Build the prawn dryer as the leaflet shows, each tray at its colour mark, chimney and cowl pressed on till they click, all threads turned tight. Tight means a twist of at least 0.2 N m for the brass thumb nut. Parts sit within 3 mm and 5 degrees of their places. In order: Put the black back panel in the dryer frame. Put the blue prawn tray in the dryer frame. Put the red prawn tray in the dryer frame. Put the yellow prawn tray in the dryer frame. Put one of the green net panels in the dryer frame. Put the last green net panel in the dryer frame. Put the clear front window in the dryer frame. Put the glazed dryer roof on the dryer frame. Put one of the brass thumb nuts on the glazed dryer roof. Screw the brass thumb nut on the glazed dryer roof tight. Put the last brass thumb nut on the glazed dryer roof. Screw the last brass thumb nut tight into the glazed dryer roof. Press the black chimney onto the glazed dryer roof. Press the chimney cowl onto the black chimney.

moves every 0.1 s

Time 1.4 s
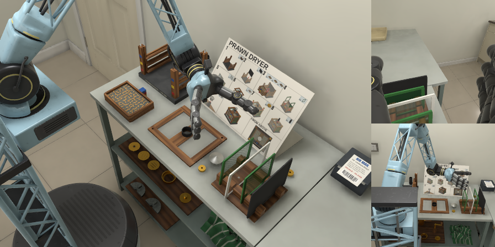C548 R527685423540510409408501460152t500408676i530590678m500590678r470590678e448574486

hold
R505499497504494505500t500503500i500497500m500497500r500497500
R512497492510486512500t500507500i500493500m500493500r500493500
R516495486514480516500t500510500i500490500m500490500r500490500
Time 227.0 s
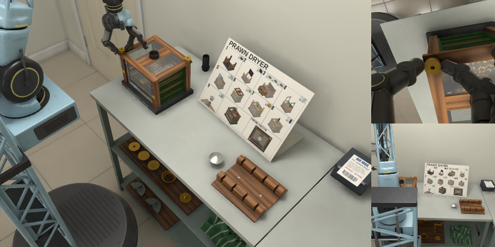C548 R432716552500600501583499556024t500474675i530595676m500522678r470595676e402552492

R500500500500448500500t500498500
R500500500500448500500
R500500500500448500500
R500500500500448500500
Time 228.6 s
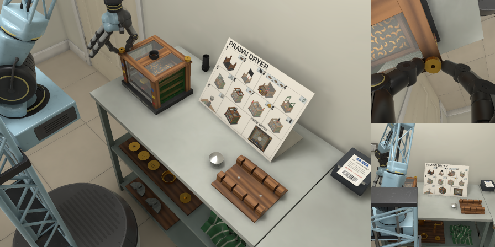C548 R432716552500600501405500469023t500475675i530623659m500522678r470622659e431559476

R500500501500534500500t500511496i500493506m500482493r500492506
R500500501500550500500i500492506r500492506
R500500501500553500500t500510497i500492506m500483494r500492505
R501499500500553500500i500492506r500492505
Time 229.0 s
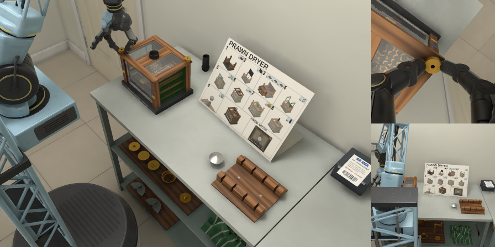C548 R432716552500600501404500528020t500477675i530614666m500520677r470613666e424556480

R500499501500552500500i500492505r500492505
R500500501500551500500r500492505
R500500500500551500500i500497502r500492505
R500500500500552500500i500495503r500492504
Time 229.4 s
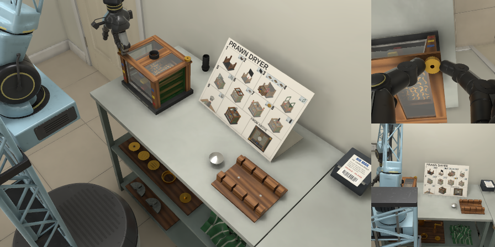C548 R432716552500600501457499590020t500476675i530607671m500520677r470603672e416554485

R500500500500552500500i500494503r500492504
R500500500500552500500i500497501r500493503
R500500500500551500500i500498501
R500500500500551500500i500496502
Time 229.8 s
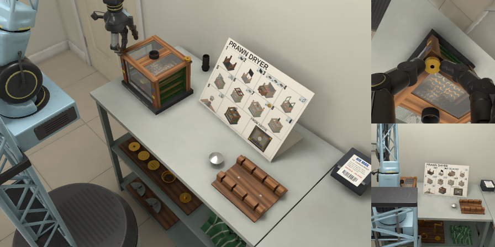C548 R432716552500600501530499595020t500476675i530602673m500520677r470595676e409553488

R500500500500552500500
R500500500500552499500t500509497i500497501m500487495
R500500500500551499500t500504499i500501499m500494498
R499500500500551500500t500499500i500504498m500501500
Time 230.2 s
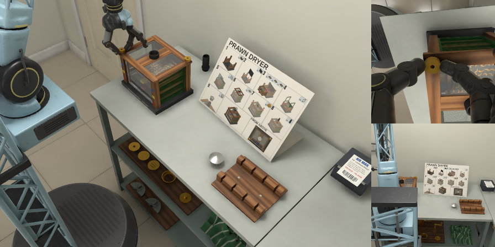C548 R432716552501600501587499549021t500476675i530598675m500520677r470595676e402552492

R500500500500539500500
R500500501500519500500t500499500
hold
R500500500i500501499m500500499r500502499
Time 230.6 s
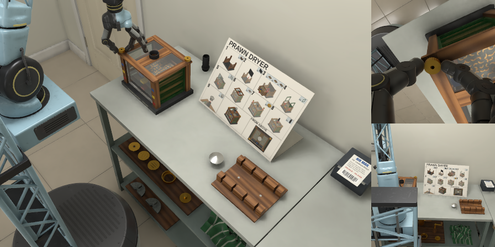C548 R432716552500600501597499525025t500474675i530602673m500522677r470595676e399552494

hold
R500500500500486500500
R500500500500466500500i500501500
R501500500500453500500m500499500
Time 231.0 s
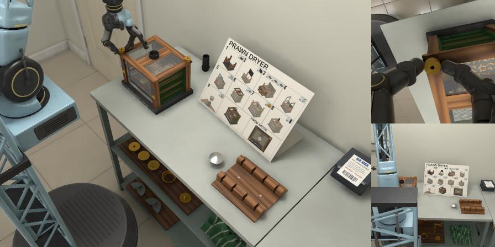C548 R432716552501600501585499553025t500474675i530603672m500522677r470596675e401552493

R500500500500449500500e517501489
R500500500500448500500
R501500499500448500500
R501500500500448500500
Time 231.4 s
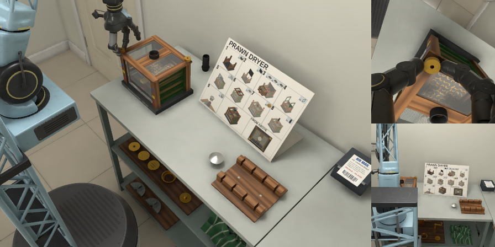C548 R432716552501600501526499597025t500474675i530603673m500522677r470596675e407553489

R500500500500448500500
R500500500500448500500
R500500500500449500500t500501499
R500500500500449500500
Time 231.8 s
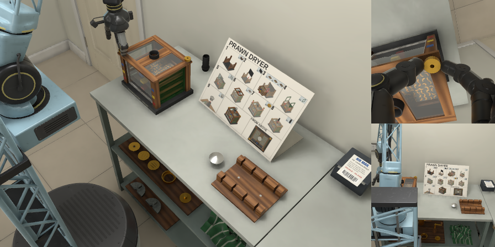C548 R432716553501600501453499588025t500474675i530603673m500522677r470596675e414554485

R500500500500449500500t500501499
R500500500500448500500
R500500500500448500500
R500500499500449500500e525507488
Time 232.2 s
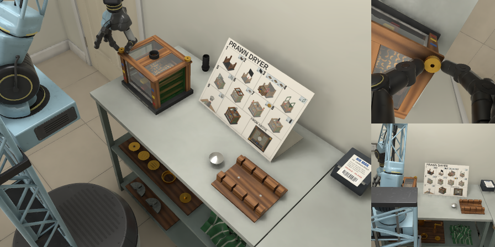C548 R432716552500600501405500532025t500474675i530603673m500522677r470596675e422556481

R500499499500449500500t500500501i500522484m500503501r500528482
R500500499500448500500t500502501
R500500500500455500500
R500500500500490500500t500501500i500506495m500496499r500508494
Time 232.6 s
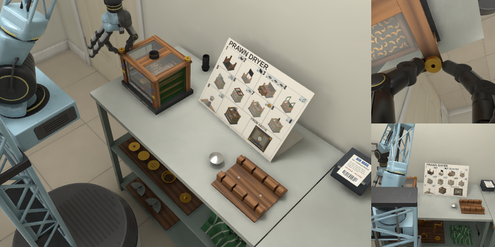C548 R432716552500600501405500467026t500475675i530624658m500524678r470623658e432559476

R500500500500528500500t500505498i500499501m500488497r500497503
R499500500500549500500t500510497i500493506m500481494r500493506
R500500501500553500500t500510496i500491507m500481493
R501500500500553500500t500512496i500491507m500483494r500492506
